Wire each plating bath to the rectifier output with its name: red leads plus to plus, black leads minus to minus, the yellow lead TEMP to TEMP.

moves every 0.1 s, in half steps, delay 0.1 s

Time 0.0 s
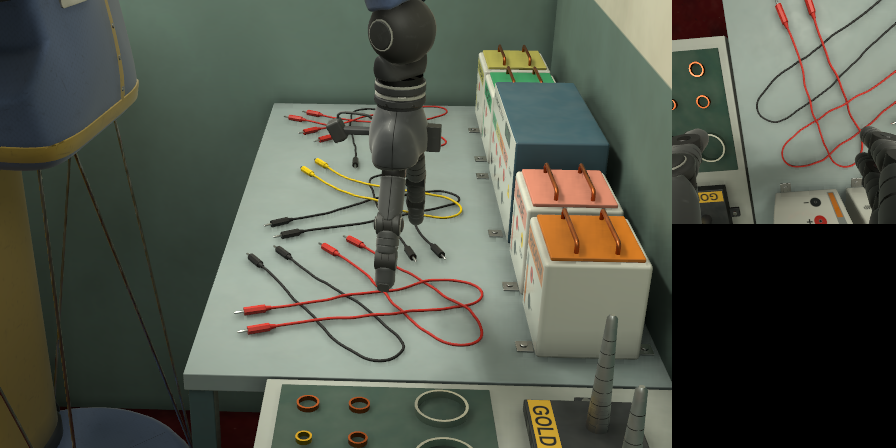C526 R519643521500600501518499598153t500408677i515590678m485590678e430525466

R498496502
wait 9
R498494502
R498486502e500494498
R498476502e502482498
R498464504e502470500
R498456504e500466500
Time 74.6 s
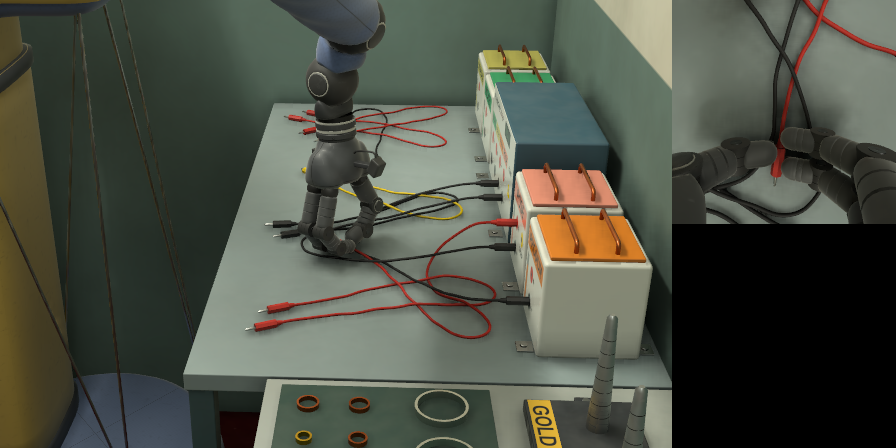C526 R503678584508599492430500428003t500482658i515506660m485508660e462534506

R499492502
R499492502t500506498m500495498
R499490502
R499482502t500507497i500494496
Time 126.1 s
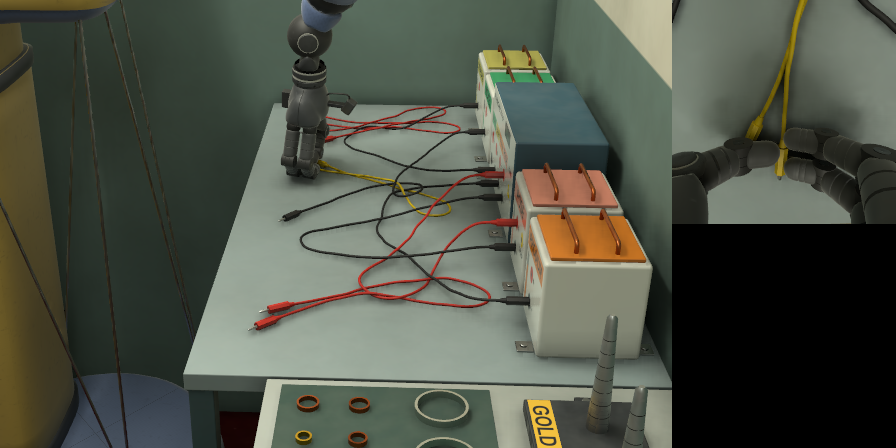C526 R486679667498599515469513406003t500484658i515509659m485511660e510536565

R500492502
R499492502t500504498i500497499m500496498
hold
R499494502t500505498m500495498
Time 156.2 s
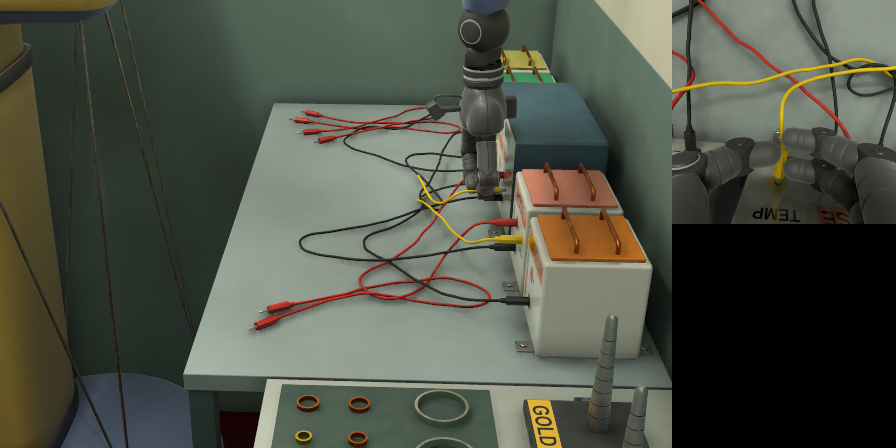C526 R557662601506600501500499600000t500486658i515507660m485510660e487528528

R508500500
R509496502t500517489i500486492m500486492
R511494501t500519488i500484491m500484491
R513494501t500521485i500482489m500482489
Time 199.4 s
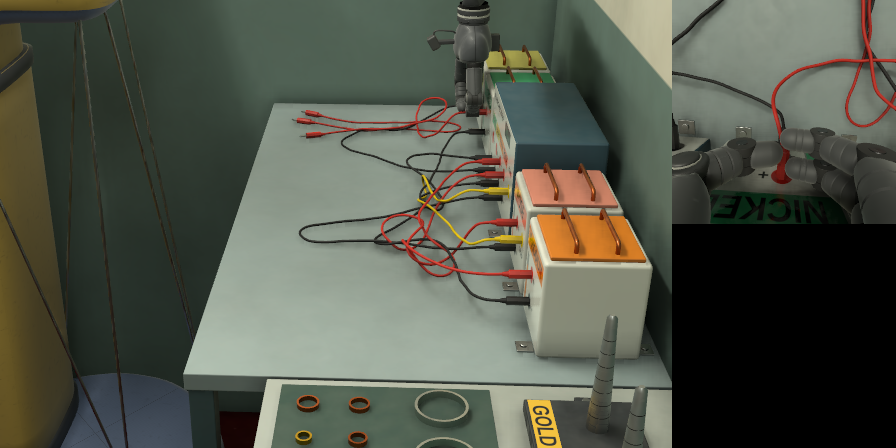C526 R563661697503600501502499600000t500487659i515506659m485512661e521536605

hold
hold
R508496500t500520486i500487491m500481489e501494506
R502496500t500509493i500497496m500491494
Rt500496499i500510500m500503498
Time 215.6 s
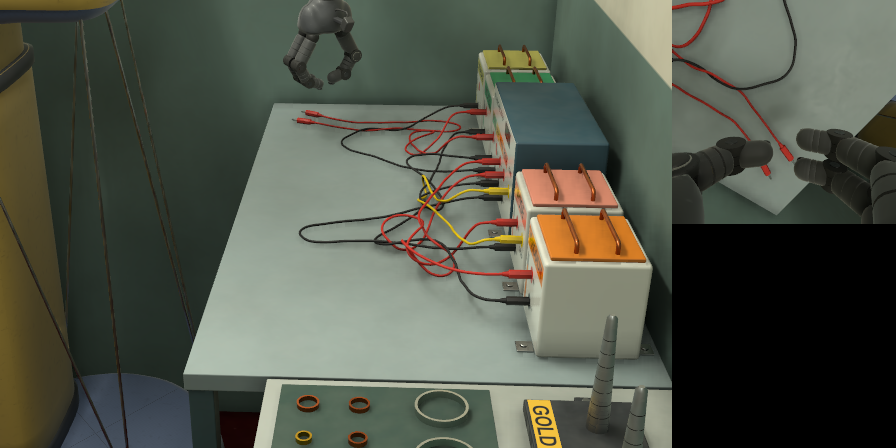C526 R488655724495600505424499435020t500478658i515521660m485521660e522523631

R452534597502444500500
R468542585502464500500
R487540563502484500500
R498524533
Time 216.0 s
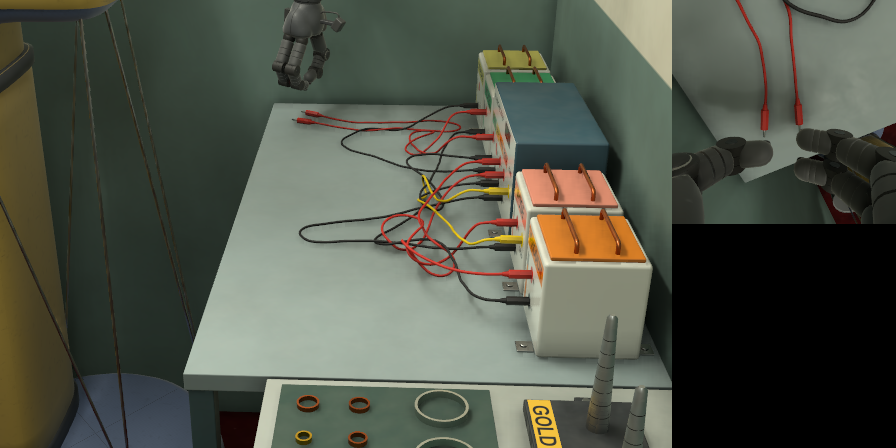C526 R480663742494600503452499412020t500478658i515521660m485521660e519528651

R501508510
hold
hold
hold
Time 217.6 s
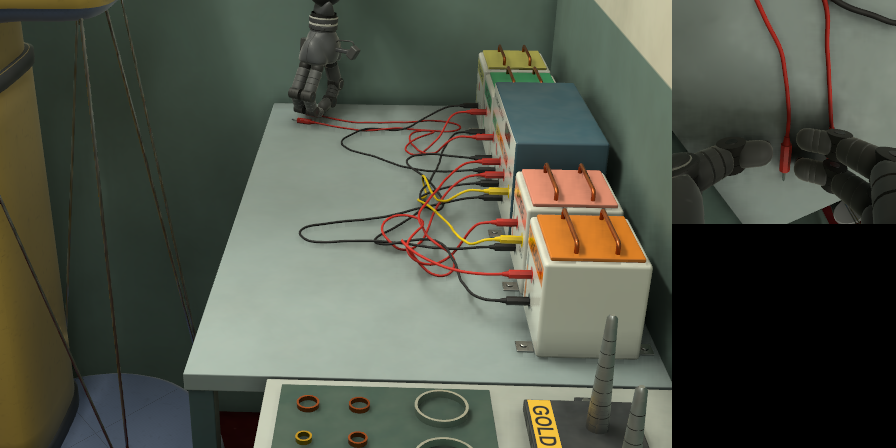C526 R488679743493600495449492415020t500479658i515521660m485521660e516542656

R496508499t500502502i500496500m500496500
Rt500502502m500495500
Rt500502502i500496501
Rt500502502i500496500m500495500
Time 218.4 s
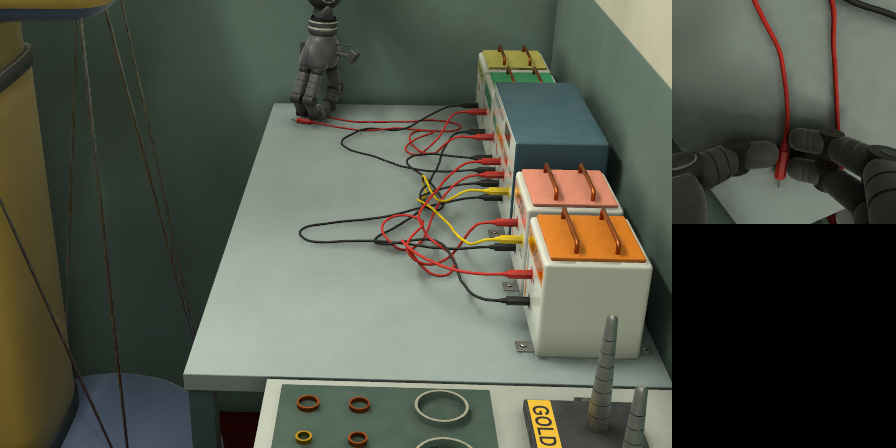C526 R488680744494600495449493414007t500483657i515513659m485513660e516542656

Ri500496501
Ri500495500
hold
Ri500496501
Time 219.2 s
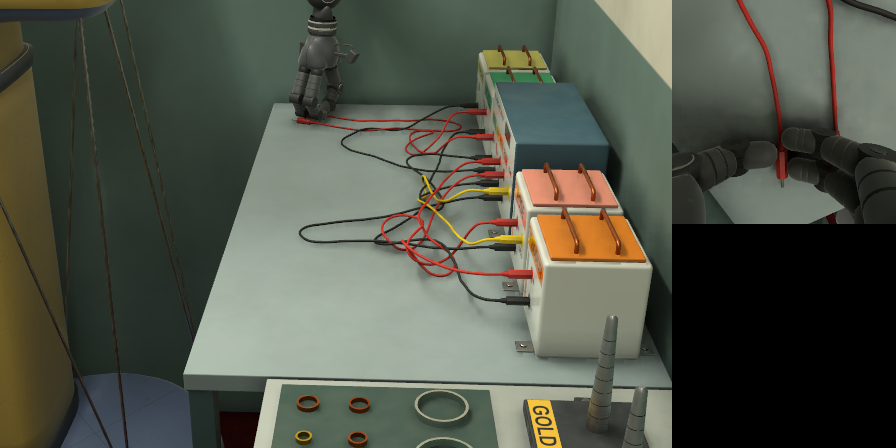C526 R488680743494600495449493415005t500483656i515507659m485514660e516542656

Rt500520488i500484489m500482489
Rt500519489m500483490
Rt500519489i500483490
hold
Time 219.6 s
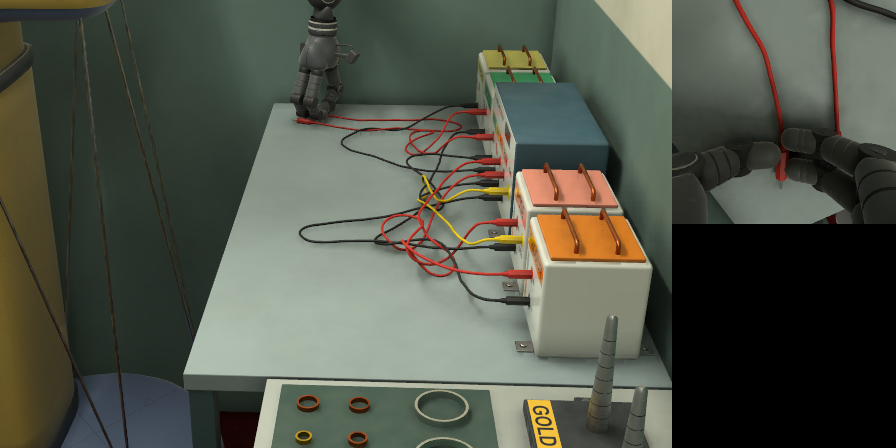C526 R488680743494600495449493414001t500485656i515507658m485512659e516542656

Rm500483490
R498498499
R499466494500504500500
R500428492500514500500
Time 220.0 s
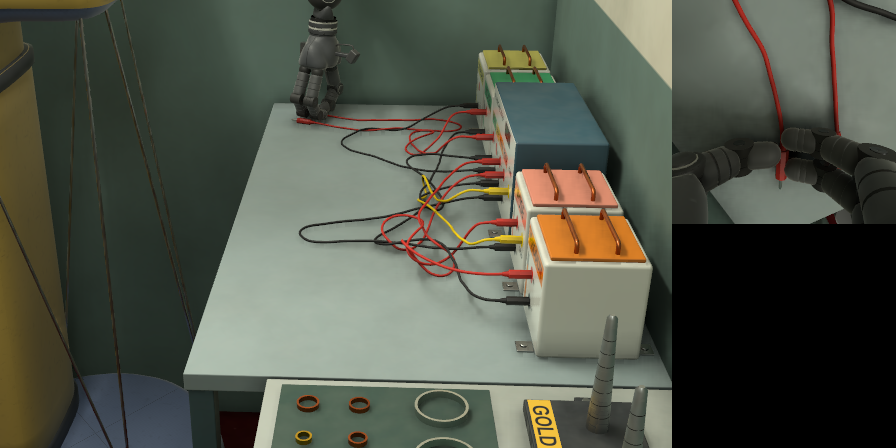C526 R488679743494600495448493415001t500486657i515507659m485511659e516542656

R508406492500538500500t500519489i500483491m500484492
R514408490500562498500t500521487i500482489m500482491
R529426491501578498500m500482490
R543448491501584498500t500521485i500481487m500481489e510490450
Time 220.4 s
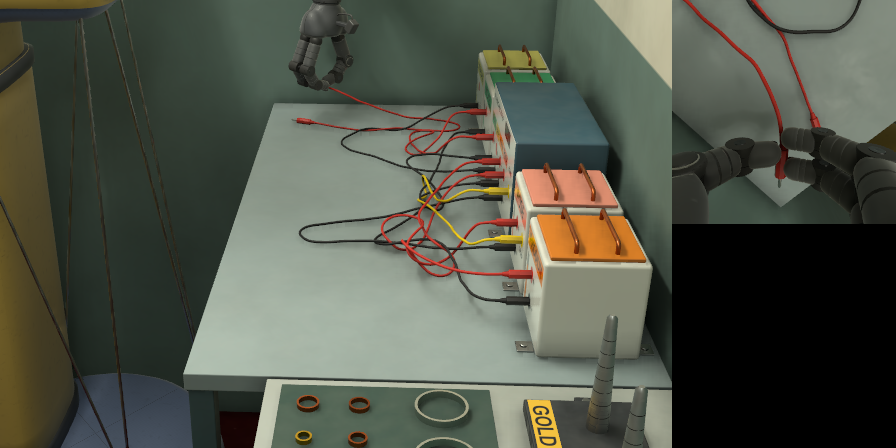C526 R491661741494600498423494436000t500486658i515506660m485511660e519535648

R554466492501586498500t500522485i500480487e509468463
R561476495500586498500e507474469
R561484497500586498500e504504466
R563490496501584498500e502520468
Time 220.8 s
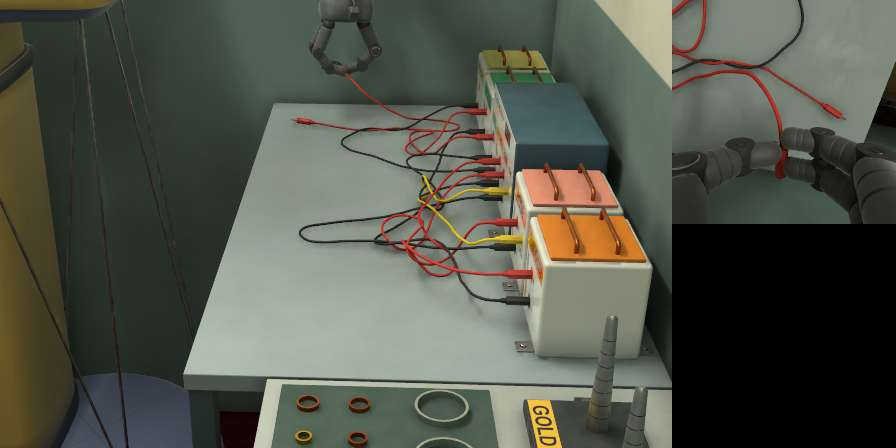C526 R505654740496600502400495503000t500486658i515506660m485511660e521531638

R564494498501584496500e501510481
R565496496499584496500e502488491
R564498498499584496500e501494496
R564498500499584496500e500512498
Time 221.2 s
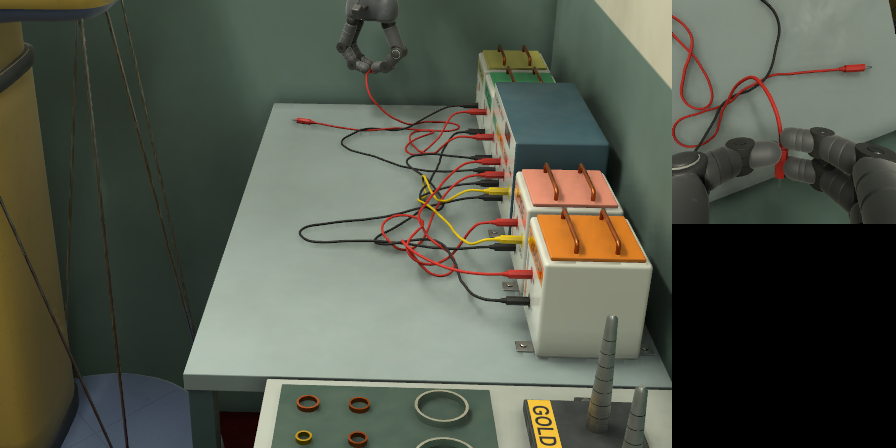C526 R519653739499600504421497561000t500486659i515506660m485511660e522530635

R564502500499584496500e499512504
R565502498497584497500e499492513
R570502499497584497500e498502515
R578506499497580497500e496518517
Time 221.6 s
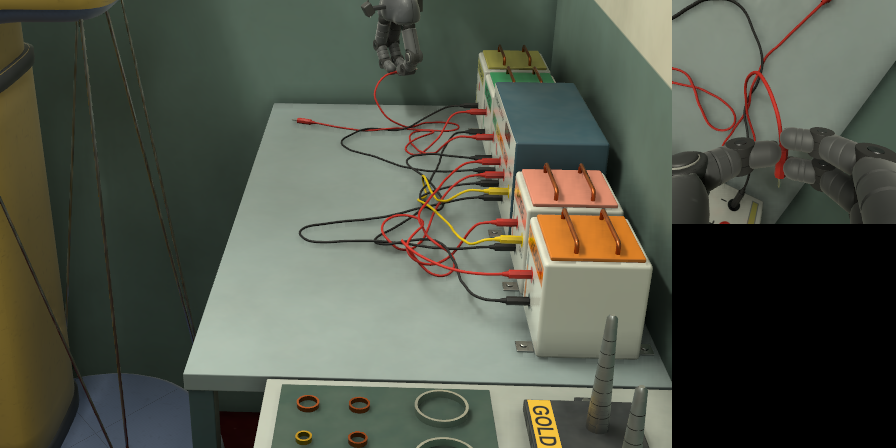C526 R534654738503600501472499596000t500486659i515506660m485511660e521531637

R590518498498560499500e495526520
R598524498500536498500e494526526
R584526497500516498500e493522529
R560522499
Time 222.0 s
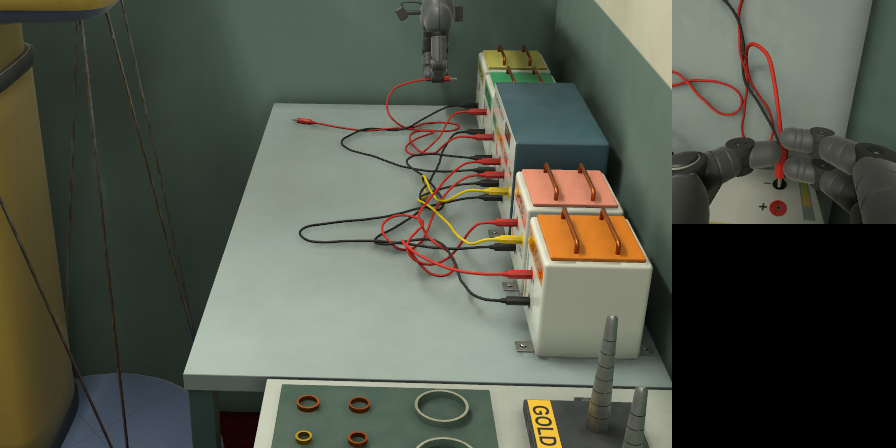C526 R554659737502600499504501600000t500486659i515506660m485511660e520536642

R527514501
R506502500
R498496500
hold
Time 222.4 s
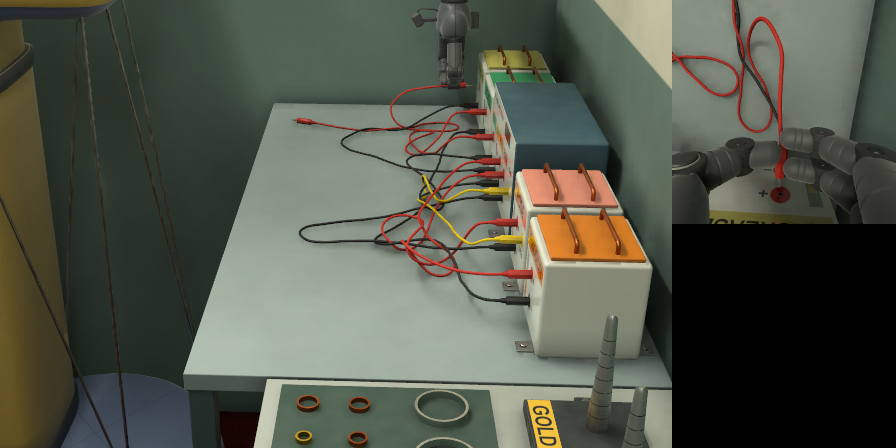C526 R558661737503600499504500600000t500486659i515506660m485511660e520537643

R498498500500500498500
hold
R500498502500498500500
R503500503502494500500
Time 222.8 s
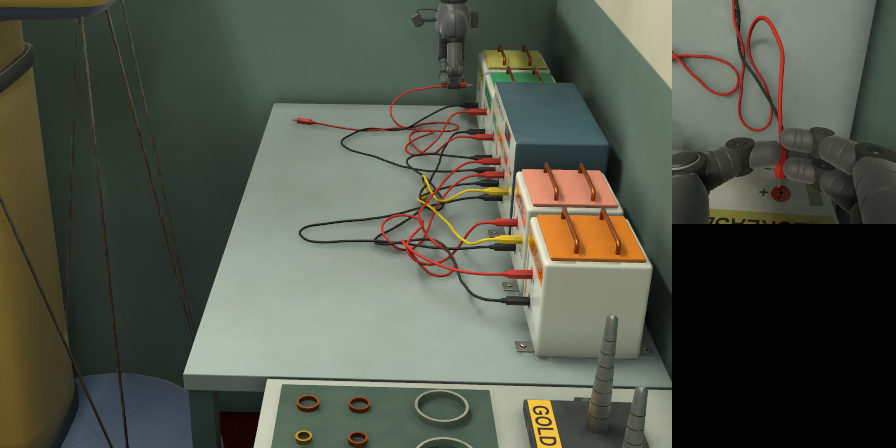C526 R558661737504600499504501600000t500486659i515506660m485511660e520537643

R507500504501494498500
R509502502
R507502502
R506504500
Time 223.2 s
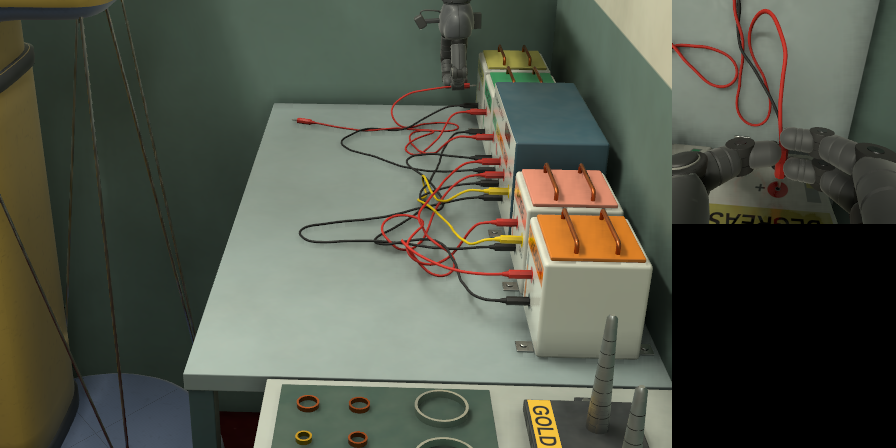C526 R560662738504600500501500600000t500486659i515506660m485511660e520537644

R508502500
R510500499
R508498500
R509496502
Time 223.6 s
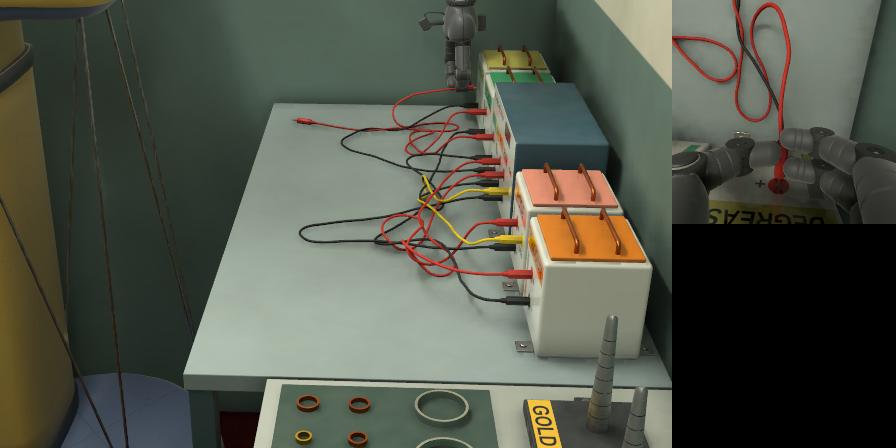C526 R563662738504600500501500600000t500486659i515506660m485510660e519537644

R511496501
R512496499
R514494498
R516494496
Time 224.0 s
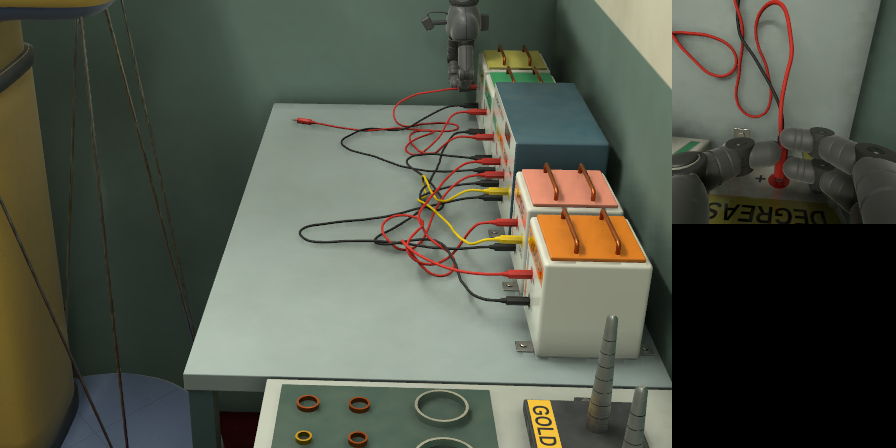C526 R564662737504600500501500600000t500486659i515506660m485510660e519537645

R517496496
R516496496
hold
hold
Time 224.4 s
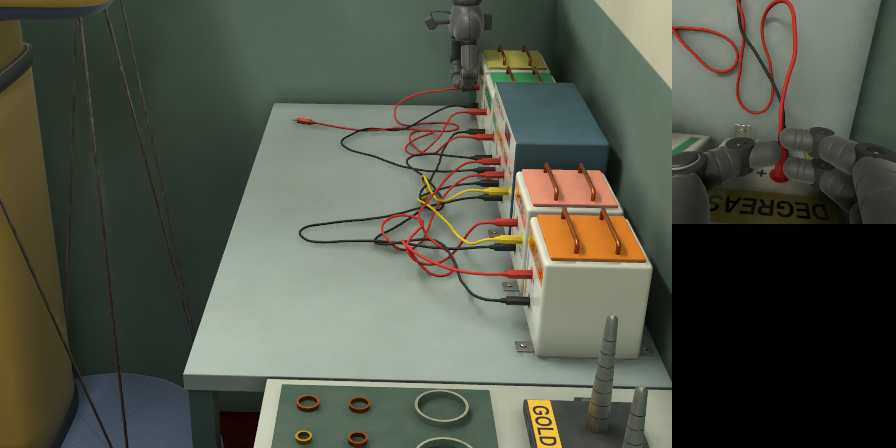C526 R565662737504600500500500600000t500486659i515506660m485510660e519538645

R507496496t500521485i500482488m500482489
R501496498t500513491i500492493m500491493
Rt500500497i500507498m500503498
Rt500493500i500514500m500509500
R501496498t500492500i500514500m500510500
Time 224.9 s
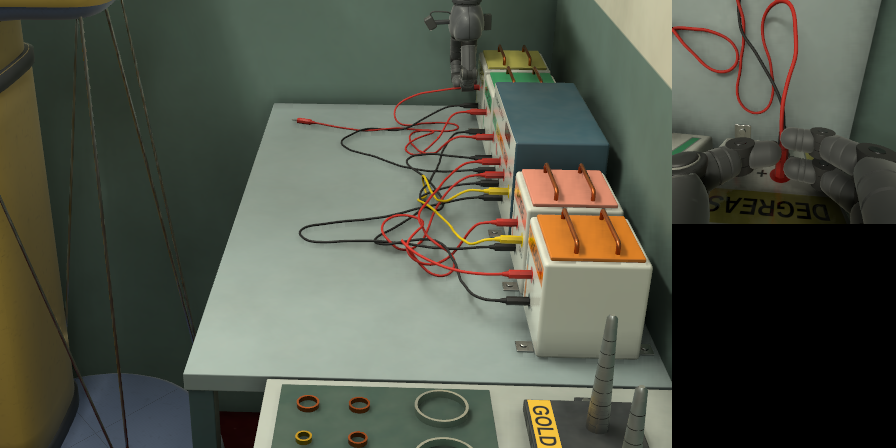C526 R565662737504600500501500600003t500486658i515509659m485512660e519537645

R496492499t500492502i500511501m500509501
R482474501t500497500i500504500m500504500
R464454503500498500500t500499500m500501500
R431450503500496500500i500499500m500499500e508470473
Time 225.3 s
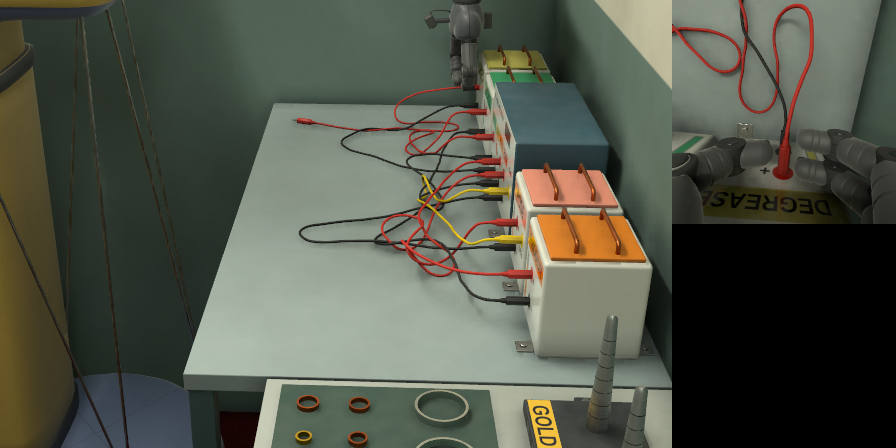C526 R564660737504600500501500600021t500478659i515521660m485521660e520536643

R398458503500490500500e508474475
R389476501498466500500t500501500m500499500
R395488502498440500500
R407500501499424502500
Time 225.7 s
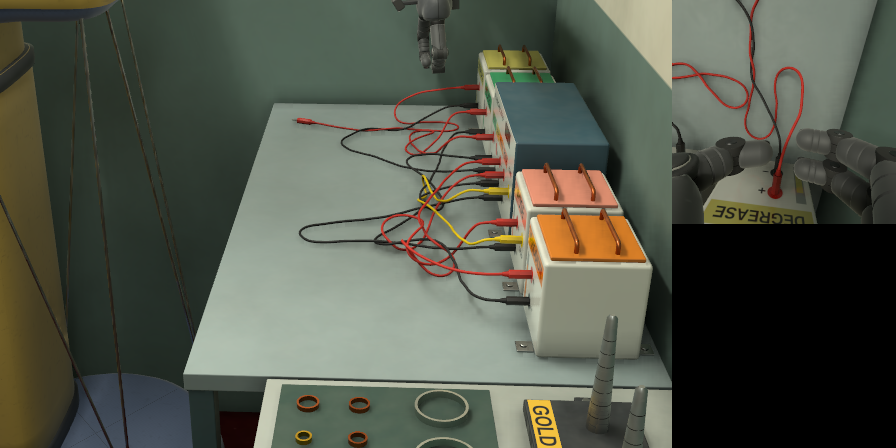C526 R543651737506600501483500598020t500478658i515520660m485521660e522529636

R423500499499418502500e502474491
R430502499499416502500e501472496
R430502499500416502500e501476498
R432502499500416502500e500474500
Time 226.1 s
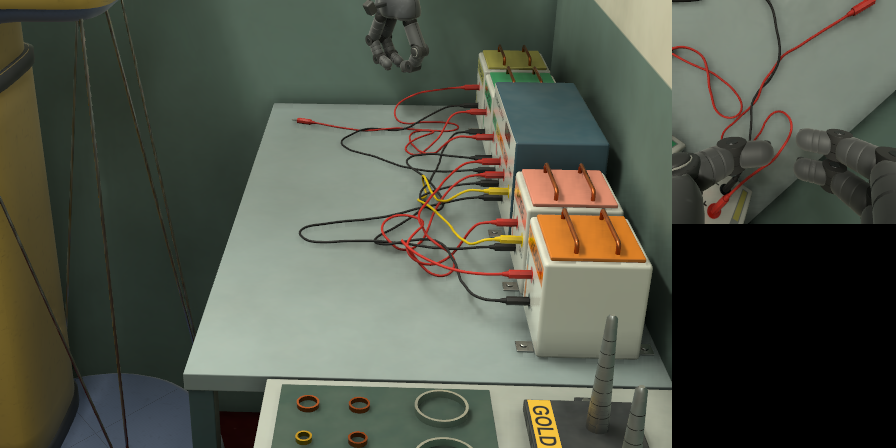C526 R527652737504600503429501571019t500479658i515520660m485520660e522523635

R432502499500416500500
R430502501500418500500
R432502499500418502500
R432502501500416502500e498476515
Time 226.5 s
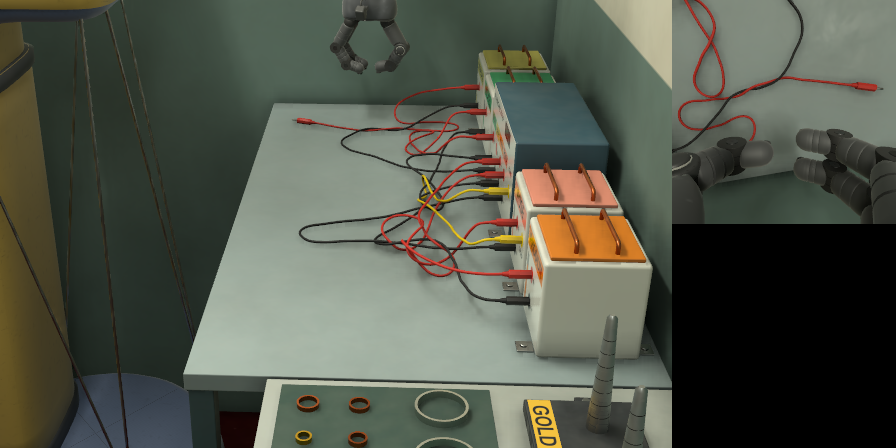C526 R512652737502600506401501516019t500479658i515520660m485520660e522517637

R432504499500416502500e496470524
R432504501499416502500
R432506499499416502500
R432504501500416502500
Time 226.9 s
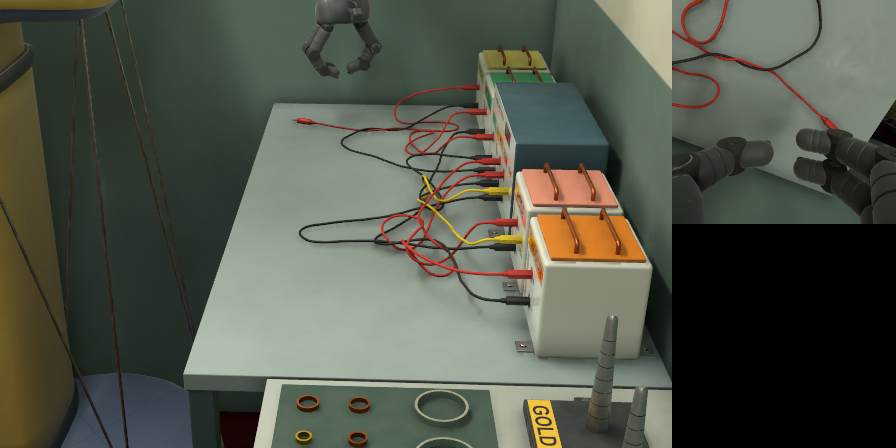C526 R497654736498600505411501455019t500479658i515520660m485520660e521511643

R429510497500418502500
R421518497500422502500e495510530
R418528496500432502500e498538523
R441546494500454500500
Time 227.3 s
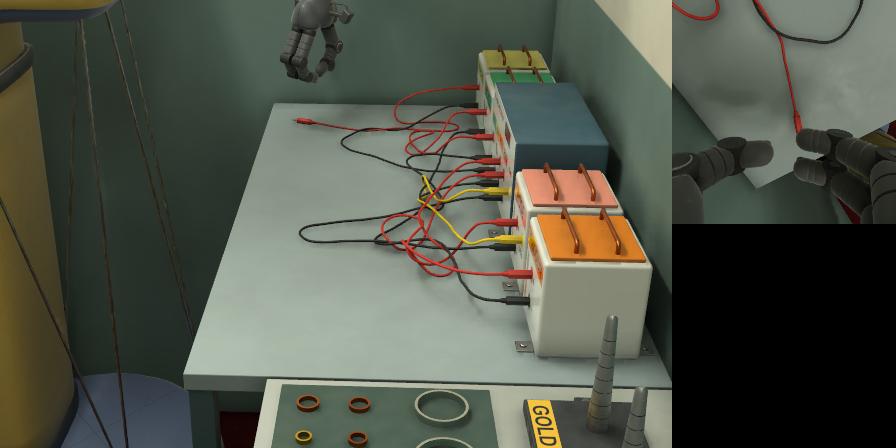C526 R481657735495600504452500412019t500479658i515520660m485520660e519512650

R469554493500478500500
R489536497e504580476
Re506560467
R500500498
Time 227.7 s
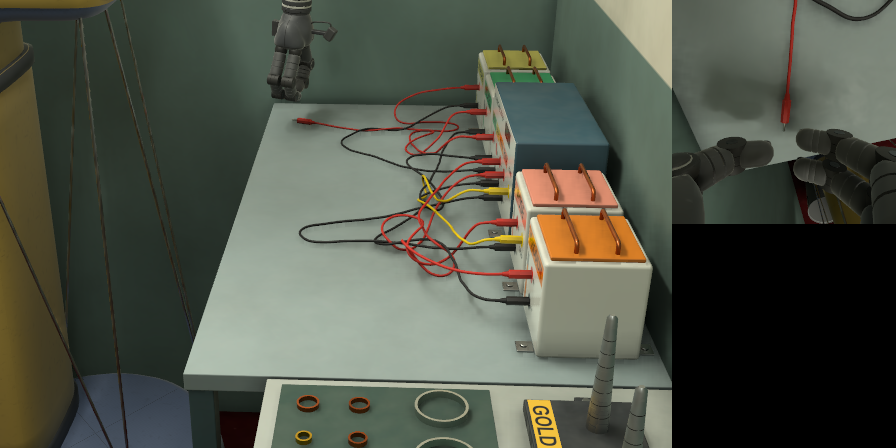C526 R475666734494600503466500406019t500479658i515520660m485520660e520525648

hold
R500502500
R521518495
R540536488498502500500
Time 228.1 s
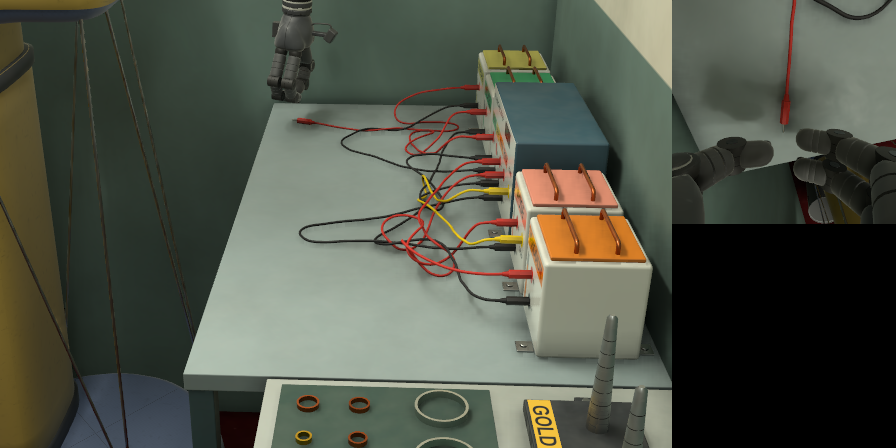C526 R476667734494600503466501406019t500479658i515520660m485520660e520525647

R540548486499504502500
R529552491500504500500
R514544497
R502530500e498540486
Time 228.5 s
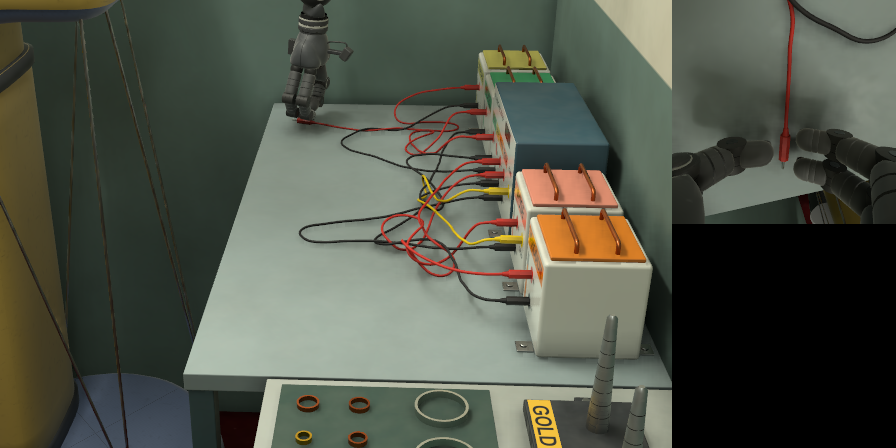C526 R484677731493600502464499407019t500479658i515520660m485520660e520532645

R497514503e498534486
R496506501
Rt500503501i500497502m500495500
hold
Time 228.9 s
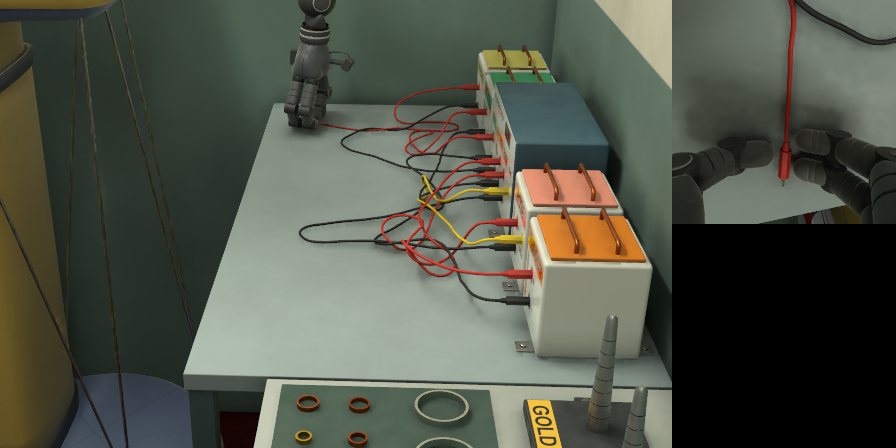C526 R484680731494600502464500407018t500479658i515519658m485520660e520536644

Rt500503501
Rt500503501i500497502m500495500
Rt500503501i500497502m500495500
Ri500497502m500495500
